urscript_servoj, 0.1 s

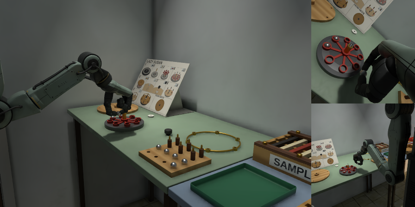R joints 9 -6 127 6 -83 -10, 511 -26 75, 3 -1 -100, 100 4 3, 6, tips 23 37 129, 24 70 131, 8 54 76, -13 52 67. Torso joints 610. Base. Camera -20 -947 380, 60 77 -23, 79 -62 1
servoj([0.1567, -0.1038, 2.2245, 0.1131, -1.4554, -0.1765])
rq_move(242)
set_thumb([0.023, 0.037, 0.129])
set_index([0.024, 0.070, 0.131])
set_middle([0.008, 0.054, 0.076])
set_ring([-0.013, 0.052, 0.067])
set_torso([0.610])
set_base([0.000, 0.000, 0.0000])

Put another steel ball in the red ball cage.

servoj([0.0292, -0.0927, 2.2072, 0.0976, -1.4413, -0.1352])
rq_move(255)
set_thumb([0.023, 0.040, 0.127])
set_index([0.025, 0.065, 0.128])
set_base([0.000, 0.000, 0.0003])
